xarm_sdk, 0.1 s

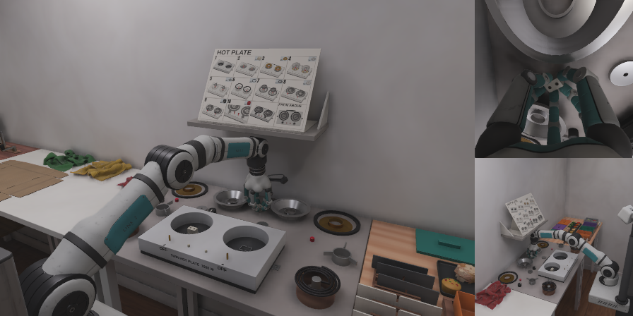R 816 -127 25, 15 0 -99, -78 61 -12, 20, tips 0 -17 147, 22 -7 147, 10 15 147, -10 15 148, -22 -7 147. Base. Camera -206 -556 609, 84 43 -33, 45 -89 -1
arm.set_servo_cartesian([815.6, -127.5, 25.1, -173.0, 5.2, -127.1])
arm.set_gripper_position(106)
arm.move_thumb(0.0, -17.4, 147.2)
arm.move_index(21.6, -7.0, 147.1)
arm.move_middle(10.5, 14.7, 147.4)
arm.move_ring(-10.4, 14.7, 147.7)
arm.move_little(-21.5, -7.1, 147.4)
base.move(0.0, 0.0, 0.0)

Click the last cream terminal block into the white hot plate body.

arm.set_servo_cartesian([815.8, -127.5, 24.6, -173.0, 5.2, -127.1])
arm.set_gripper_position(3)
arm.move_thumb(0.0, 3.4, 133.2)
arm.move_index(-8.4, 3.0, 127.6)
arm.move_middle(-5.8, -8.0, 127.3)
arm.move_ring(6.3, -9.0, 127.0)
arm.move_little(8.5, 3.0, 126.9)
base.move(-0.1, 0.0, 0.0)
